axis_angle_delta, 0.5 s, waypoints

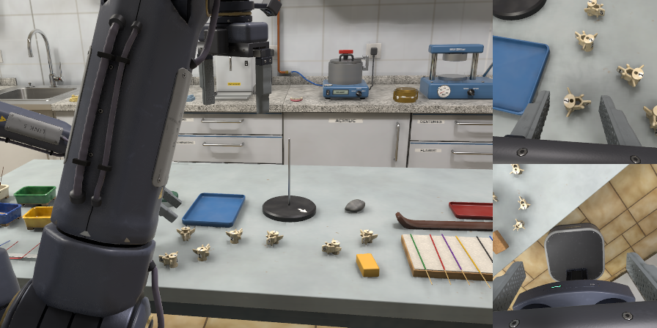R 444 -33 364, 0 0 -100, 0 -100 0, 110. L 506 232 79, 53 -49 -70, -75 -66 -10, 53. Camera -86 -553 506, 69 65 -32, 68 -74 -3

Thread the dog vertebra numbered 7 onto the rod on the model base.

right position: -0.1 0.0 0.0
left position: -0.1 -0.1 -0.7; rotation: -0.78 0.45 0.43 6.8
